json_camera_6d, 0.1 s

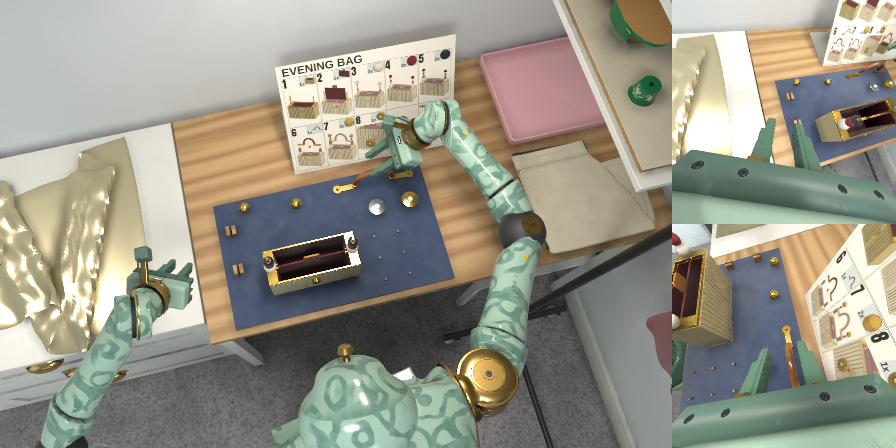R 89 -143 1360, -64 38 66, -23 -92 31, 36. L -315 88 1169, 13 -33 93, 98 18 -7, 24. Base. Camera 1386, 0 -31 -95
{"right": {"position": [0.089, -0.143, 1.360], "rotation": [-0.730, -0.044, -0.682, -0.232, -0.923, 0.308], "gripper": 0.036}, "left": {"position": [-0.315, 0.088, 1.169], "rotation": [0.149, -0.925, -0.350, 0.980, 0.184, -0.069], "gripper": 0.024}, "base": [0.000, 0.000, 0.000]}

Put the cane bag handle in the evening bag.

{"right": {"position": [0.092, -0.143, 1.375], "rotation": [-0.735, -0.038, -0.677, -0.239, -0.920, 0.311], "gripper": 0.036}, "left": {"position": [-0.315, 0.088, 1.169], "rotation": [0.149, -0.925, -0.350, 0.980, 0.185, -0.069], "gripper": 0.024}, "base": [0.000, 0.000, 0.000]}
